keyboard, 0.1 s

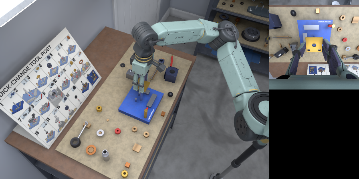R 40 745 589, 0 100 -1, -44 0 -90, 51. Base. Camera 906, 1 80 60, 100 -1 0

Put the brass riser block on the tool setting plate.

> f1 x9
